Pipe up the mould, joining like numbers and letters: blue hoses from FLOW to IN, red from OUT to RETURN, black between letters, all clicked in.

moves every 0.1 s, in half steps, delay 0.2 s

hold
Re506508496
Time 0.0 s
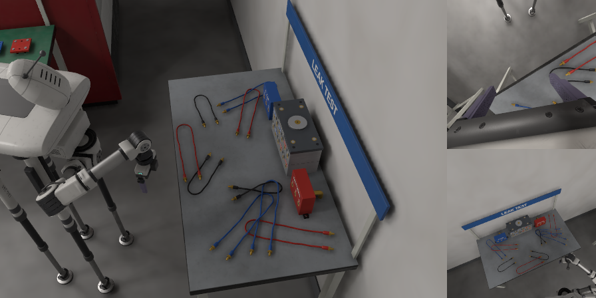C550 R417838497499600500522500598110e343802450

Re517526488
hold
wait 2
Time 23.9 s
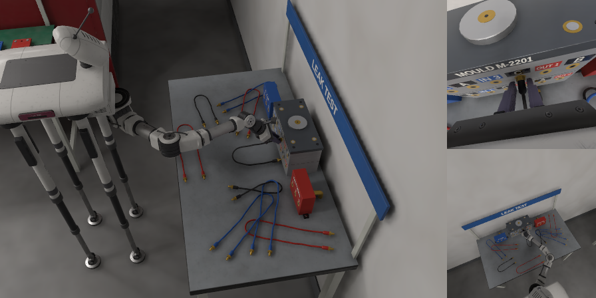C550 R557874581568572511515500401029e436826534

R496496498
R484478497
R469460491
R448458479499498502500
R437476465500494504500
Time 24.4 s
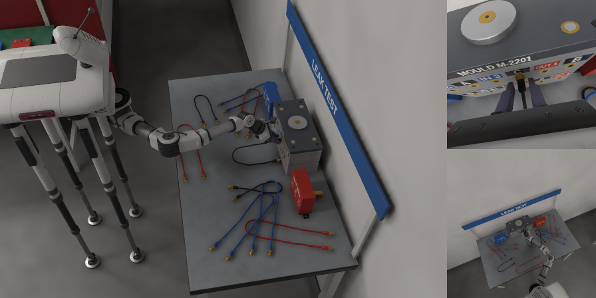C550 R555871581569572511515500401029e433823532

R448530452499490506500
R469582449498488508500
R491604463499490506500
R507596477500492504500
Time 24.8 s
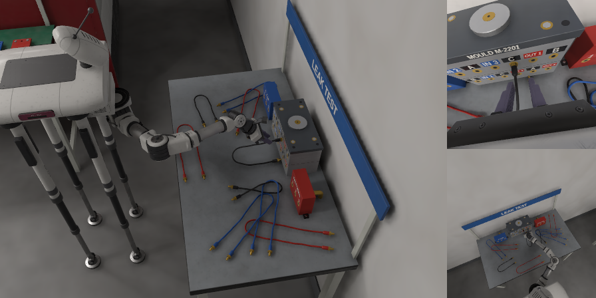C550 R543872573566574513520500402029e424825523

R511572492
R510548498499498502500
R506524501
hold
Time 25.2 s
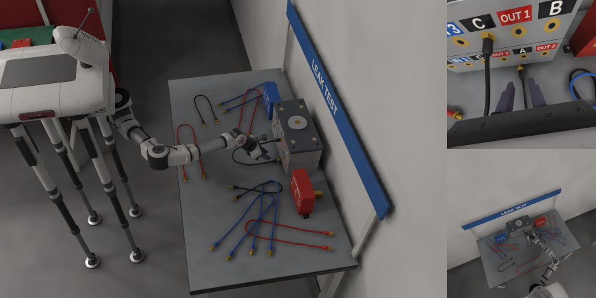C550 R545891569562576517525500403029e425834523

hold
R502500501
R520512505500498500500
R539526510500494500500
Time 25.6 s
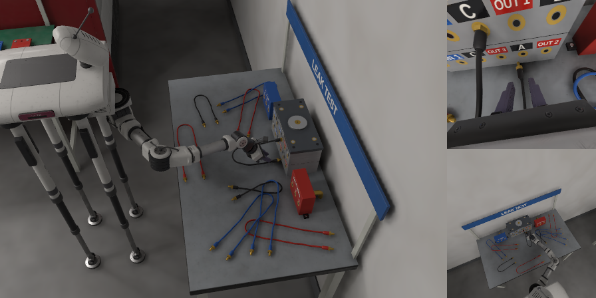C550 R545892569562576516525500403029e426835523

R542536509499494502500
R534536508500494500500
R522532506
R510526503
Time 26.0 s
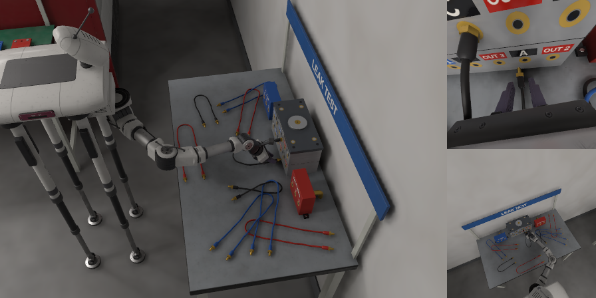C550 R553899571561577519530500405029e433841529

R504516500
hold
R500502500
hold
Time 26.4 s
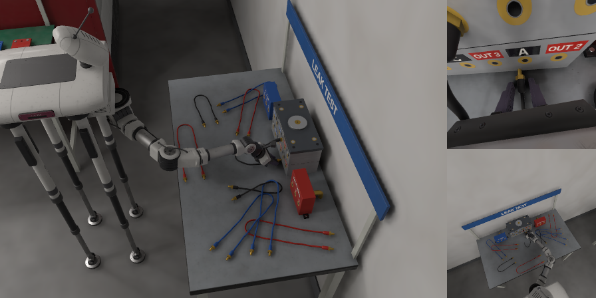C550 R554902571561576520530500405029e434843530

R501502498497500501471
hold
hold
hold
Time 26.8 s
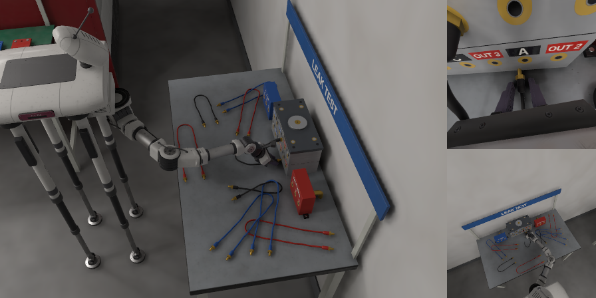C550 R554902571561577519530500405028e434843530

hold
hold
hold
R497484501
R494458499
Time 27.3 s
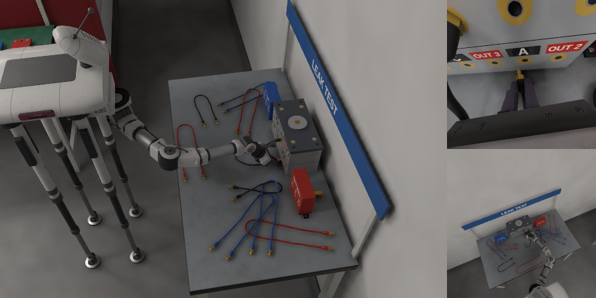C550 R554902571561577519530500405014e434843530

R488428497
R484408497
R478396500
R474392503498502499500
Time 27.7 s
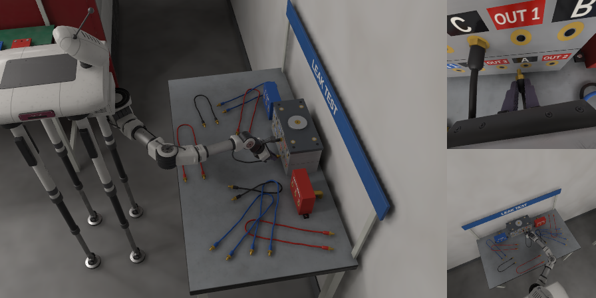C550 R552889570561577519530499405014e431835527

R463402522493504497500
R448420548487504494500
R436446571480506490500
R432472585476508490500e493442514
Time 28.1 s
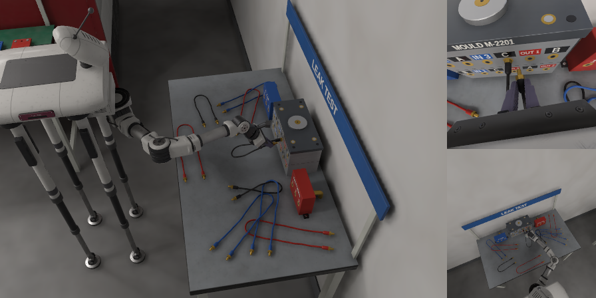C550 R543868575564576513528494404014e426820525

R430484593476510490500e512470521
R433488592476510490500e527494527
R456508572476510490500e541504535
R489538546479508492500
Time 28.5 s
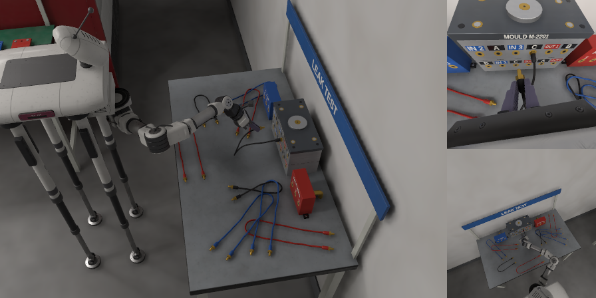C550 R528863594570571495520474406014e427812530

R515554519487506496500
R530554497492502498500
R536550484
R538550481498500499500
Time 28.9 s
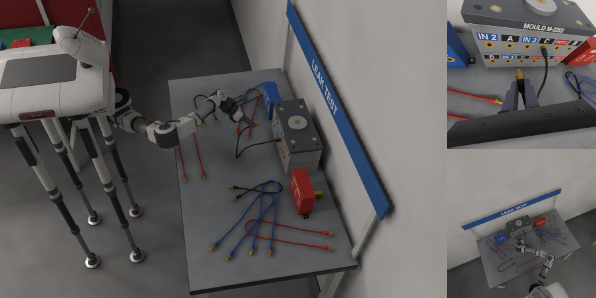C550 R530872600573567484515462409014e435816536

R537550483498502499500
R537550483498502499500
R537548483498502499500e518514518
R537548483498500499500e519512520
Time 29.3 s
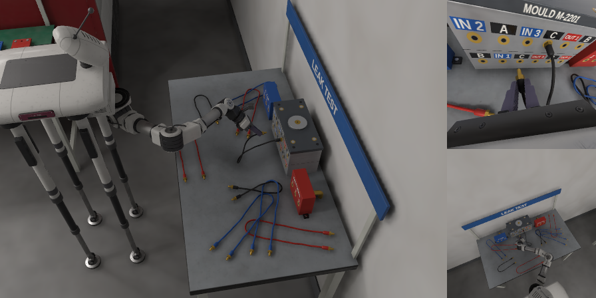C550 R539885595573566482514460409014e439823538

R532540484496500498500
R527536486
R518524491
hold
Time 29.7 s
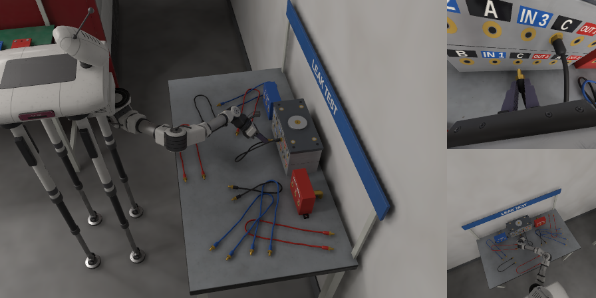C550 R545892592573565481514459410014e442827541

hold
hold
hold
hold
R514500503
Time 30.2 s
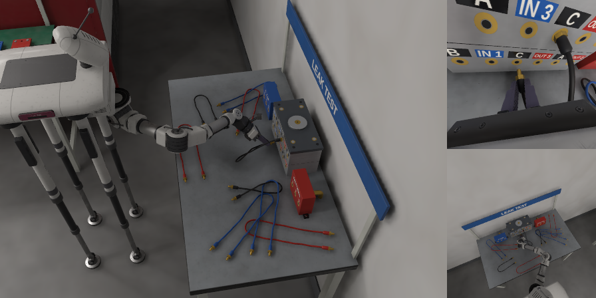C550 R546894592573565481514459410014e443828541

R526500506
R524500505
R517500502
R514500503
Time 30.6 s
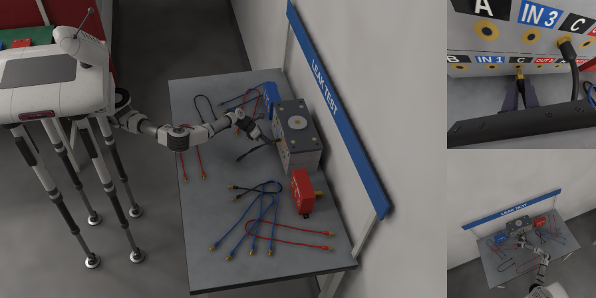C550 R550894593573565481514459410014e444829544

R513500502
R508498502
hold
hold
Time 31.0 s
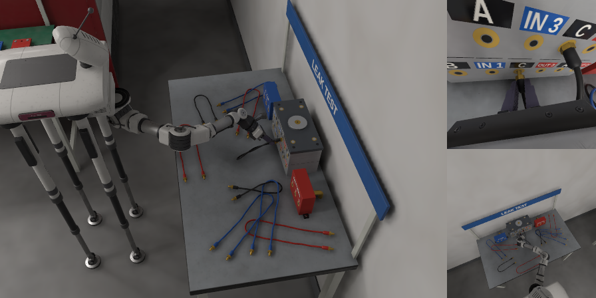C550 R552894593573566481514459410014e445829545

R519498502
R531498504
R534498503499500497500
R540498504
R539498503
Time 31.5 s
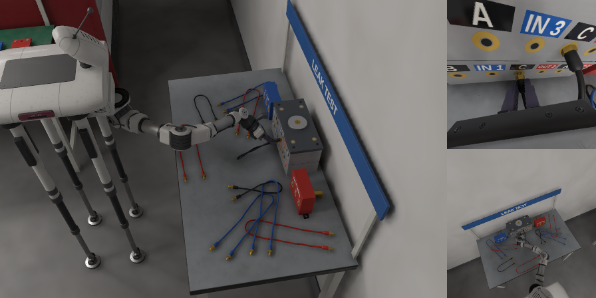C550 R553894593571567480514459410014e447830547

R530500501
R515500501
R505500498
R501500498
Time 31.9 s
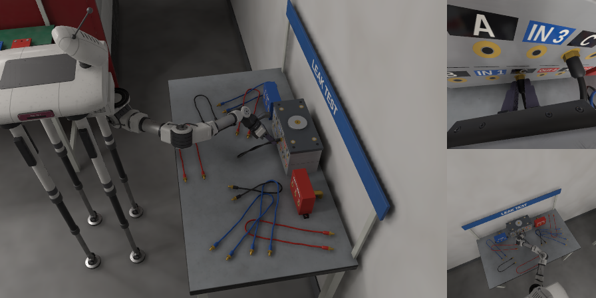C550 R555893594571568480514459410014e447830548

R499500497
hold
R498502499
hold
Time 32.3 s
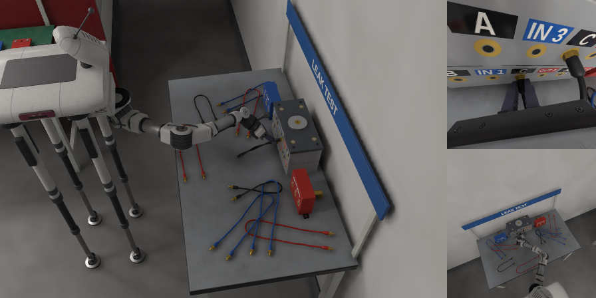C550 R555893594573566481514458410014e447830547

hold
R500500500500500500500
hold
hold
hold
R498500499500500500515
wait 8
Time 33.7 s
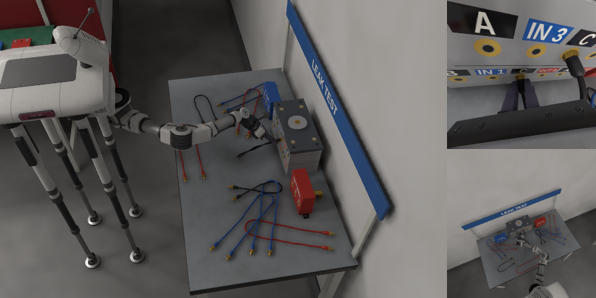C550 R554893594573566481514458410025e447830547

hold
R496492503
R486472511501500498500
R473450518
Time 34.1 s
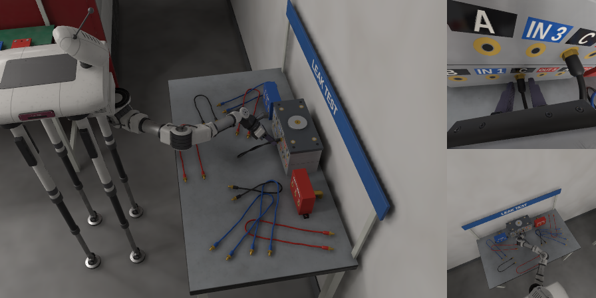C550 R554893594573566481514458410029e446830547

R460428527
R450414529500504500500
R444410524502510501500
R446420507504522502500
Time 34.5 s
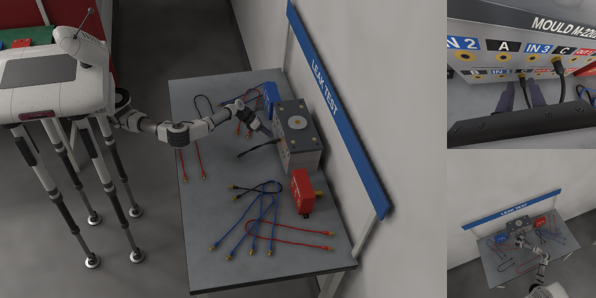C550 R546878599573565480512459410029e443821545

R458448477505538503500e491458509
R470478452508548502500
R478496440509552500500
R481504438509554500500
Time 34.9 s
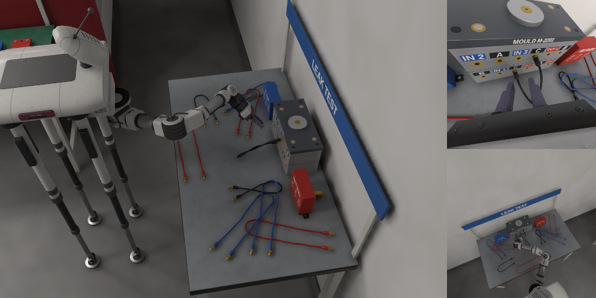C550 R536866593564567463486463408029e441812546

R482506440509554500500
R482506440510554498500
R482506440509554495500
R480506439507552495500
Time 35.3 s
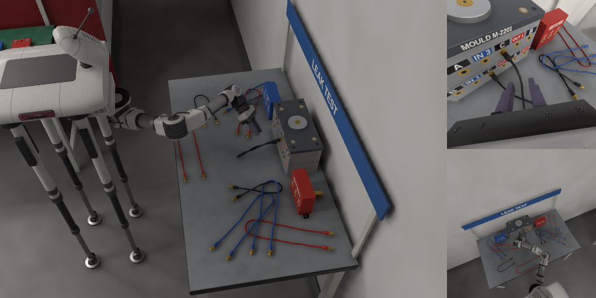C550 R533867582549570447454469417029e443814547

R480506441506552496500
R481504442506554496500
R481504444507552495500
R481506444506552492500
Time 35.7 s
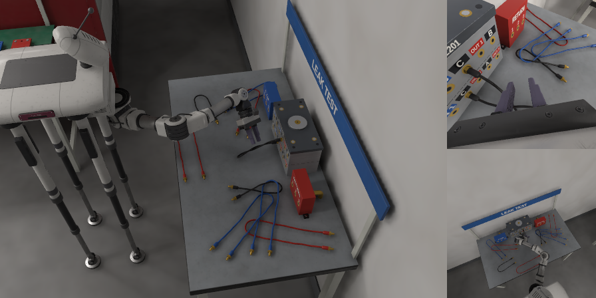C550 R528868569527571436424475440029e444816548

R481506444505552494500e504500506
R480506446503552493500e504490511
R481502448503552490500e504498506
R481504447503552490500e504500506
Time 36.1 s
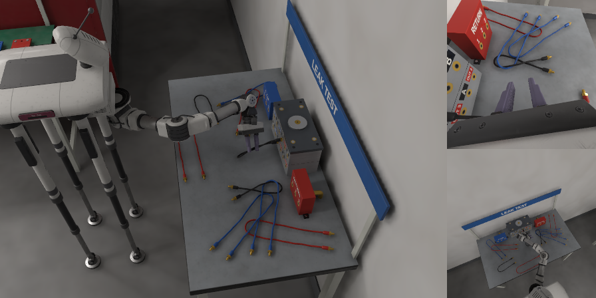C550 R524869557505573432405482474029e445817549

R480506446502552492500e505498509
R481504448502552492500e506500510
R482504449502552492500e507500512
R482504449500552491500e508506511
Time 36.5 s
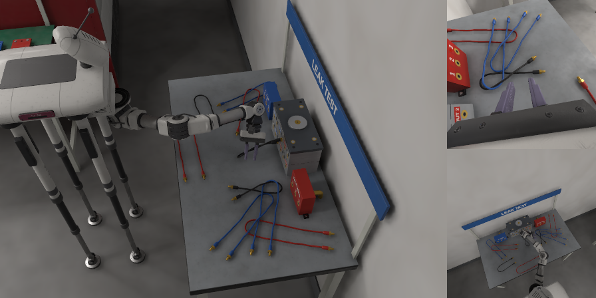C550 R520870545483575436401489513029e446817550

R481504448497552492500e508510511
R481512448497552492500e510516512
R482526449497550492500e513528511
R482546454496544494500
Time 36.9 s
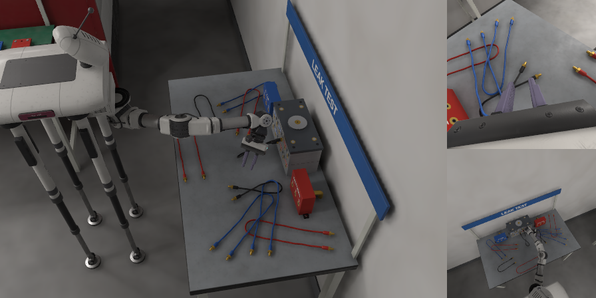C550 R516872534464576445414495550029e448819553

R486568464496530494500
R492578476497518496500
R495564487
R498544495500502500500
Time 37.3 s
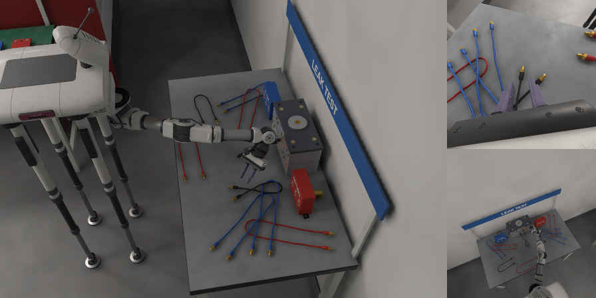C550 R513885526455576454429500570029e450828553

R499520497
hold
hold
hold
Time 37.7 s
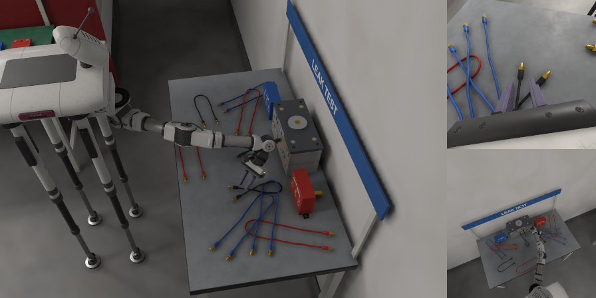C550 R513891525454576454429500571029e450832553

R490510488500500500503
R480522477500502500504
R474532472
R476536473
R482534478
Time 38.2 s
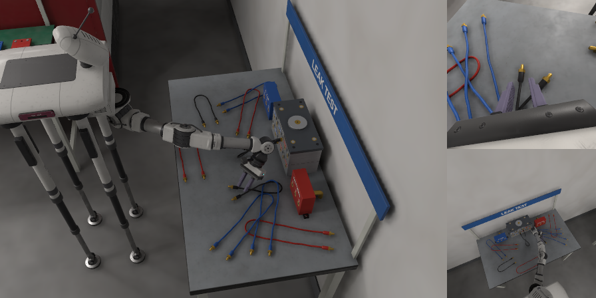C550 R510894522454576455430500571033e448832548

R489530486
R494524495
R496520498
R498510499501500498500
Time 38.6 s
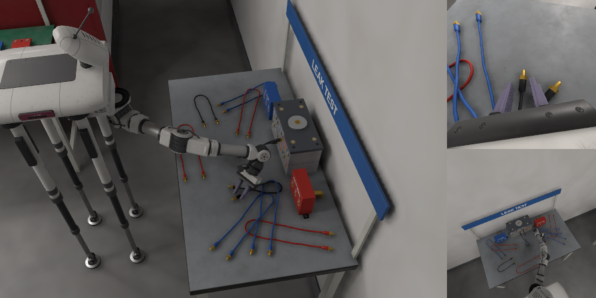C550 R506901518454576455430500571033e446835544

R501506498501500498485
hold
hold
hold
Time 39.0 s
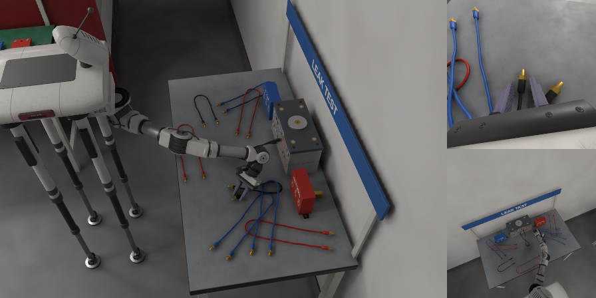C550 R506902518454577455430500571033e445835544

hold
hold
R498506499500500500491
R498506499500500500491
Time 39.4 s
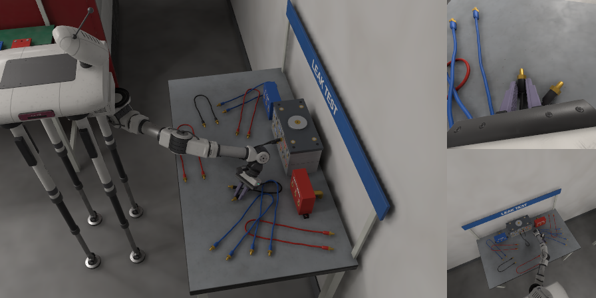C550 R506902518454577455430500571018e445835544

R499506497500500500493
R499506497502500501493
R502492501500500500493
R506464505500498500500
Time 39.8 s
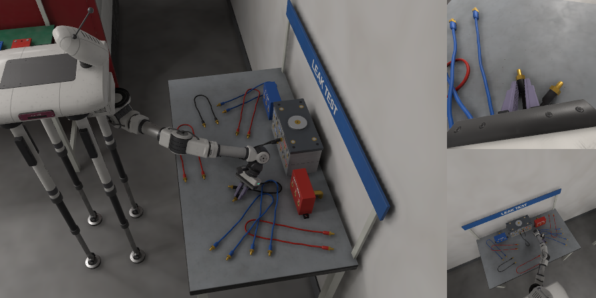C550 R506902518454577455430500571014e446835544

R515430510500492500500
R523410513499484502500
R531406510496470505500
R537410507493456505500
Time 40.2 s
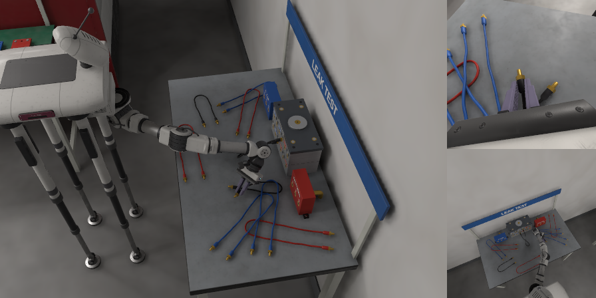C550 R510887520458576451424500565014e446828546

R539412503491448505500
R541414502489446504500
R541416502489448504500
R542416505489448504500
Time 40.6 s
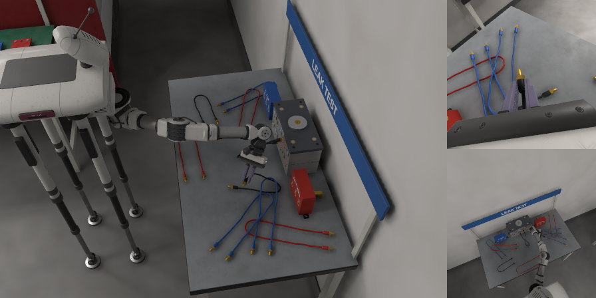C550 R519868521478571433405500532014e444815548

R544414506490446502500
R544414506491446500500e468464480
R544416506492446498500e468486465
R545418508490446497500e468496460
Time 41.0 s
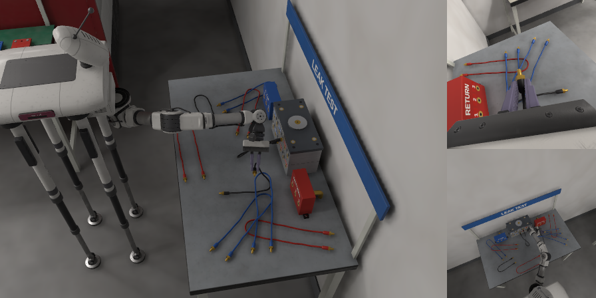C550 R528850522506565424400500492014e438804546

R544416510490446497500e471504459
R544416510490448497500e473516460
R544416510491448496500e475518464
R543416512492446494500e476518466
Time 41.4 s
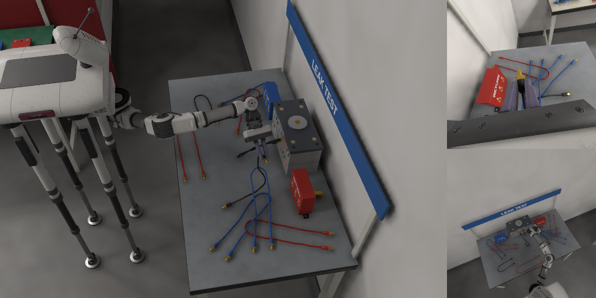C550 R538831524537560429411499453014e432805538

R543414512491446491500e477514469
R542416514493446492500e480506477
R543416516493446492500e482494487
R541416516493446492500
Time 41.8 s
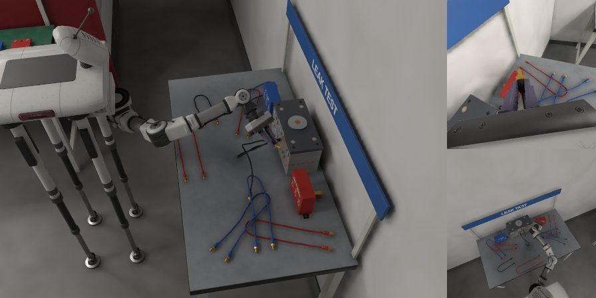C550 R546815527563554444433500425014e427808532

R540416517494446490500
R540416519496446489500
R538420518498448490500
R533426518498452490500
